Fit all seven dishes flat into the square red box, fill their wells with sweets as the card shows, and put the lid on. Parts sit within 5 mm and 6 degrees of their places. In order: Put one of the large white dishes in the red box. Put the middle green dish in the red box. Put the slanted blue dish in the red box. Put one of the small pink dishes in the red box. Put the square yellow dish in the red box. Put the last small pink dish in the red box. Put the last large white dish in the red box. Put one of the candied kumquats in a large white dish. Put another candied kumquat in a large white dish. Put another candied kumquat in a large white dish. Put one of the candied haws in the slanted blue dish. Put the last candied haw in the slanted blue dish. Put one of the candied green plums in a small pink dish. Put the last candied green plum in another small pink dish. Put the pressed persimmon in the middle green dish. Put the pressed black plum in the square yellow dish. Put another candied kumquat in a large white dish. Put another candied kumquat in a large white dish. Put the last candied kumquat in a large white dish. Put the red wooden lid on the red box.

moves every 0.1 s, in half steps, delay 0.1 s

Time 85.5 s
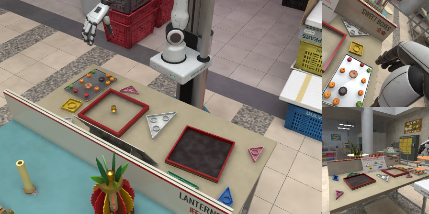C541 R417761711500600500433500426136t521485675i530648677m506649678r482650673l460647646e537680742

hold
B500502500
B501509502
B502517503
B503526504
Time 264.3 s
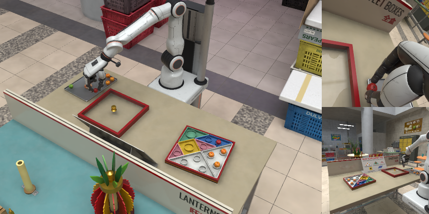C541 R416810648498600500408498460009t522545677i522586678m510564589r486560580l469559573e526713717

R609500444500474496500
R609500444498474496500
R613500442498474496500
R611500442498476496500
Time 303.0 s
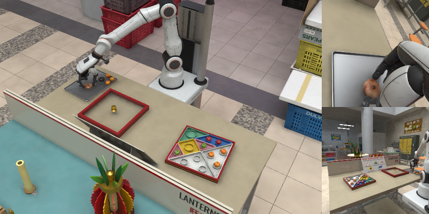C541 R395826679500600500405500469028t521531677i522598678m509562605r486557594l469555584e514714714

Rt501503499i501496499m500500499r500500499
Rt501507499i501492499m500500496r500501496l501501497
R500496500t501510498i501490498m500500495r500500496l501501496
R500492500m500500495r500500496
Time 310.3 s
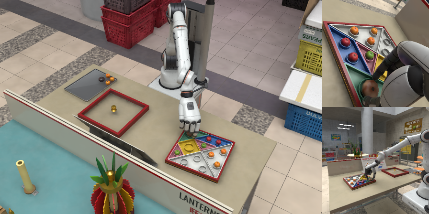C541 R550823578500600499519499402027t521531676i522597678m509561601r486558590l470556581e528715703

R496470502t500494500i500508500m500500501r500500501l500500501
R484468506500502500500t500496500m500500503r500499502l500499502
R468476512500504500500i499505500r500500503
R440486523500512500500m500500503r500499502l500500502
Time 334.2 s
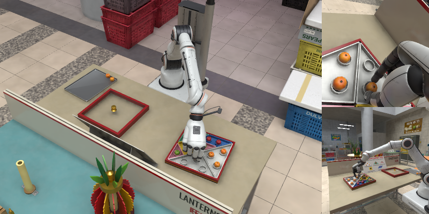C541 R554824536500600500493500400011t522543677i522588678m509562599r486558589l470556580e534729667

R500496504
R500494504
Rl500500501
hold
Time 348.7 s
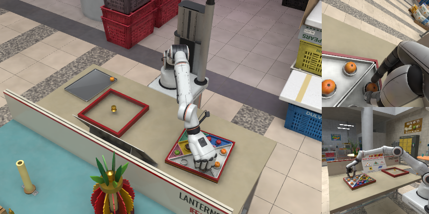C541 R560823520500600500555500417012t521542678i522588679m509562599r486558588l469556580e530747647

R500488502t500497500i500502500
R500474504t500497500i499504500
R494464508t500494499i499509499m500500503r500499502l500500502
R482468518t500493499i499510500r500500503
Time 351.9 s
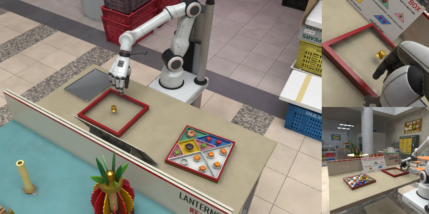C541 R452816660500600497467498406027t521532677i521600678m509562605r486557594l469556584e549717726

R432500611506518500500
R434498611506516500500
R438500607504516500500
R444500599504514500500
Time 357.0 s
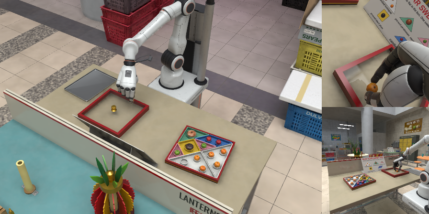C541 R468816632499600503493503400011t522543676i522586678m509564589r485561579l469559572e538715728

R568500391494476498500
R568500393494476498500
R568498391494476498500
R568498393494476498500
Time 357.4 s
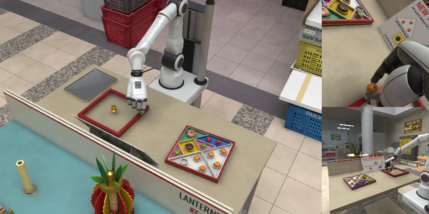C541 R484816608499600502512502401011t522543676i522586678m509564589r485561579l469559572e528714720

R570498393496476498500
R570498393496476498500
R570498393494476498500
R570500393494474496500
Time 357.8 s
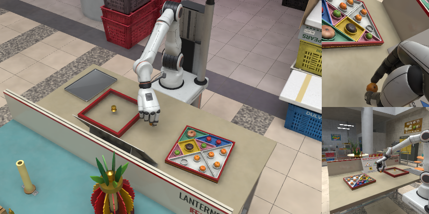C541 R499816585499600502530503405011t522543676i522586678m509564589r485561579l469559572e521715704

R572498395496474496500
R572498395496476498500
R572498397496476498500
R572500397496476498500
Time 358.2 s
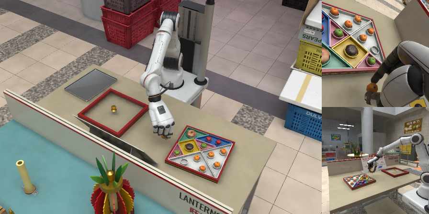C541 R515816562499600502548502412011t522543676i522586678m509564589r485561579l469559572e518720684

R572498397496476498500
R571498403496476496500
R561500417496480496500
R543502441496486498500
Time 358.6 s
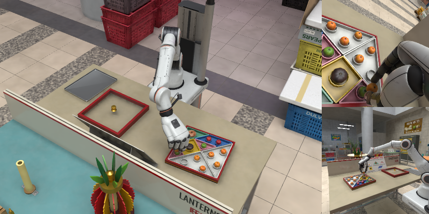C541 R531816540499600502563502423011t522543676i522586678m509564589r485561579l469559572e519733662

R527504462496490498500
R512502482
hold
hold
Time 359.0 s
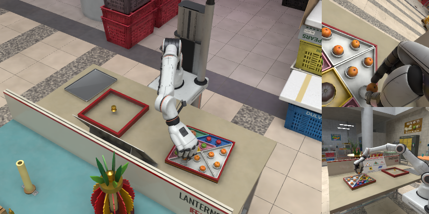C541 R539817531499600501569502428011t522543676i522586678m509564589r485561579l469559572e521741653

hold
hold
R500498502498500500500
R500502504t500508498i501493498
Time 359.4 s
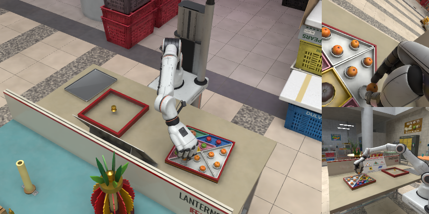C541 R538817530500600501569500428011t522543676i522586678m509564589r485561579l469559572e520741653

R500508504t501506499i501494499l501500501
R498516504t501505499i501495499m500500502r500499502l501499502
R498522504t500504499i500496499m500499503r500499503l501499503
R498522502t500503499m500499505r500499504l501499503
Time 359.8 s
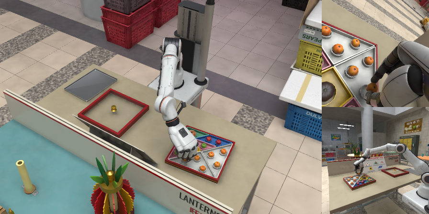C541 R538819531500600500569500428011t522543676i522586678m509564590r485561580l469559573e520741653

R500514502i500496499m500499505r500499504l501499503
R500508502i500497499m499500505r500499503l501499503
R500504504t500503500r500499503l501499503
Rm500500503
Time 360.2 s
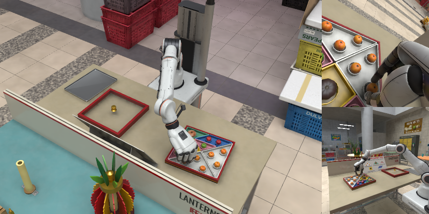C541 R538823531500600500569500428011t522542676i522587678m509562596r486559585l469557577e520741653

Rr500499502l501499502
Rm500500502r500499502
R500498502t500502499
Rm500500502l500500501
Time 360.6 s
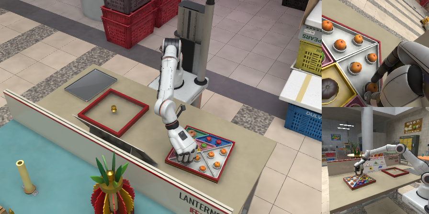C541 R538823531500600500569500428011t521542677i522587678m509562599r486558588l470556580e520741653

Ri500498500
hold
R500496504r500500501
hold
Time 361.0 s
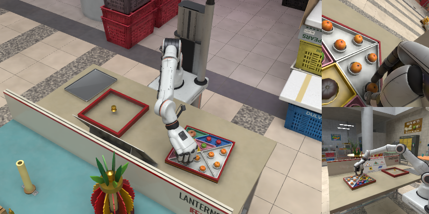C541 R538824531500600500569500428012t521542676i522587679m509562600r486558589l469556581e520741653

hold
hold
R498496502500504500500t500501500i500499500
R498496502500506500500t500499500i500499500
Ri500501500
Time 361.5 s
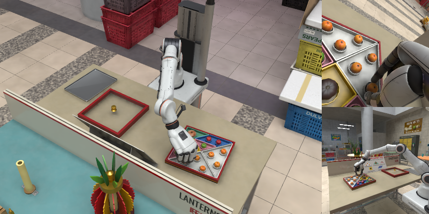C541 R538823531500600500568500427012t521542676i522587679m509562601r486558590l469556581e520741653

R500494502t500498500i500502500
R500482504t500498500i499503500
R500466504t500497500i499505500m500500501r500500501l500500501
R500446502498498500500t500499500m500500503r500500502l500500502
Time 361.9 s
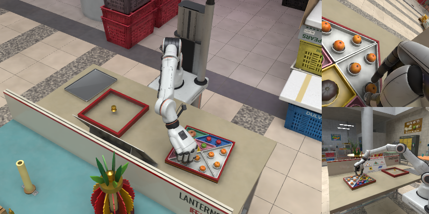C541 R538822531500600500567500426015t521540676i522589679m509562601r486558590l469556581e521740654

R500436502500494500500t500502500i500503499r500500503l500500502
R500446502t500502500m499500503l501500502
R500462502r500499502l501500502
R500482502
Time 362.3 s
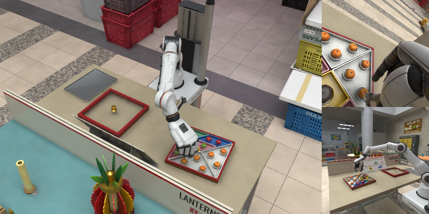C541 R538810531500600499569500428016t521540676i522592678m509562604r486558592l469556583e521739655

R498492502
hold
hold
hold
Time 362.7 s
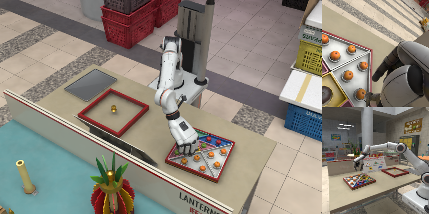C541 R538808531500600500569500428016t521540676i522593678m509562605r486557594l470556584e520740654

Rt500494502i500508502m500499506
Rt499478503i502521503m498506531
Rt500459502i505536503m496538561
Rt501456497i510542498m499572559
Rt501469495i509530496m501569534
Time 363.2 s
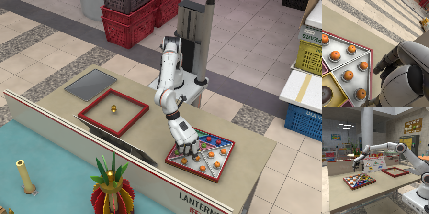C541 R538808531500600500569500428078t521506680i526626682m507585659r486557594l470556584e520740654

Ri506516496m503544509
Rm502521500
hold
Rt500499500
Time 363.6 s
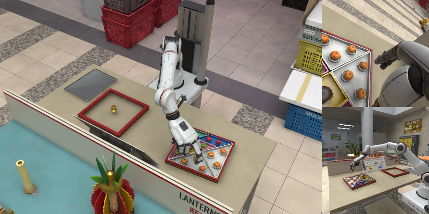C541 R538808531500600500569500428136t521485675i533648677m509647678r486557594l470556584e520740654

Rm500501500
Rt500507502i500498501m500497501
R490498512498502500500t500513502i500492501m500491501
R476498524498506500500t500514501i500488501m500488500
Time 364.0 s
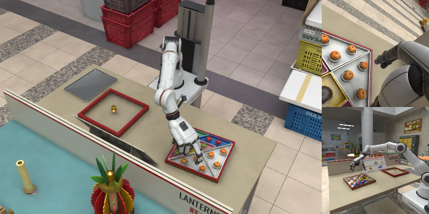C541 R538808531500600500569500428136t521488676i533646678m509647678r486557594l470556584e520740654

R457496545500510498500i500489500m500489500
R439498561500514500500i500490500m500489500
R421498575500518500500i500490500m500488500
R415498581502520500500t500502498i500490500m500488500
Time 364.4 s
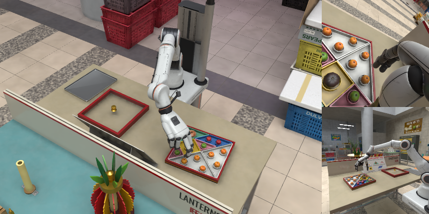C541 R527809541500600499562499422109t522501678i533631678m509631678r486557594l470556584e518732664

R411500583502520500500t500508500i500490500m500488500
R411500585502520500500t500511500i500490500m500488500
R411500585502520502500t500511500i500490500m500488500
R409500587502520502500t500510500i500489500m500488500
